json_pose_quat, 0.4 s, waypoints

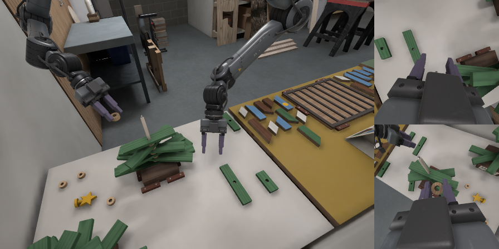R 276 -64 325, 15 67 -72, 98 -22 0, 30. L 219 274 165, 57 11 -82, 18 -98 0, 52. Base. Camera 610 333 696, -66 -26 -70, -31 95 -6
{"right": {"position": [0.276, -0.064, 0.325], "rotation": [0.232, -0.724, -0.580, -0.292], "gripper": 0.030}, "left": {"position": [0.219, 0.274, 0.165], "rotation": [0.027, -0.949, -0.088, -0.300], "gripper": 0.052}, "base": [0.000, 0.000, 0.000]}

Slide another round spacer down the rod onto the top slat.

{"right": {"position": [0.262, 0.010, 0.365], "rotation": [0.236, -0.722, -0.582, -0.291], "gripper": 0.000}, "left": {"position": [0.233, 0.331, 0.125], "rotation": [0.068, -0.933, -0.229, -0.269]}, "base": [0.001, 0.000, 0.001]}
